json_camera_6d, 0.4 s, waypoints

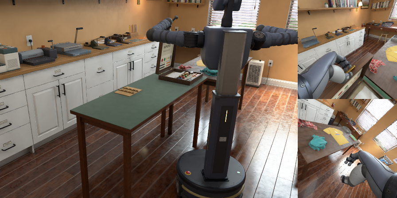R 877 -441 2292, -1 85 52, 12 -52 85, 39, tips 15 20 124, 24 74 126, 7 74 125, -10 40 66, -21 39 59. L 184 -569 2424, 37 64 67, 56 42 -71, 5, tips 16 -34 124, 24 -57 125, 6 -52 124, -10 -43 56, -22 -41 51. Base. Camera 1510, 3 -93 -37
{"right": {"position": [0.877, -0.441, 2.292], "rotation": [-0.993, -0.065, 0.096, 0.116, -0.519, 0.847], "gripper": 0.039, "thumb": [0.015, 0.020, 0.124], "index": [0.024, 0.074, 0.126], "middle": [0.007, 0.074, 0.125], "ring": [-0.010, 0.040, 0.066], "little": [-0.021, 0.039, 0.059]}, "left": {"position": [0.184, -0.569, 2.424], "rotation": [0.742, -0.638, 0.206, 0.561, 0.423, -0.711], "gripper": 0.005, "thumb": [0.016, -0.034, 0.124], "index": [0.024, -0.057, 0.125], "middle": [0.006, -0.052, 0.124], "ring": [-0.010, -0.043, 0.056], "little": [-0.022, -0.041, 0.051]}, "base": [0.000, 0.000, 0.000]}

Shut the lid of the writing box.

{"right": {"position": [0.878, -0.440, 2.292], "rotation": [-0.994, -0.056, 0.088, 0.105, -0.517, 0.850], "gripper": 0.039, "thumb": [0.015, 0.020, 0.124], "index": [0.024, 0.074, 0.126], "middle": [0.006, 0.074, 0.125], "ring": [-0.010, 0.040, 0.066], "little": [-0.022, 0.039, 0.059]}, "left": {"position": [0.230, -0.552, 2.400], "rotation": [0.811, -0.554, 0.189, 0.510, 0.511, -0.692], "gripper": 0.000, "thumb": [0.015, -0.048, 0.120], "index": [0.023, -0.050, 0.123], "middle": [0.006, -0.049, 0.123], "ring": [-0.010, -0.043, 0.056], "little": [-0.021, -0.041, 0.051]}, "base": [0.000, 0.000, -0.001]}
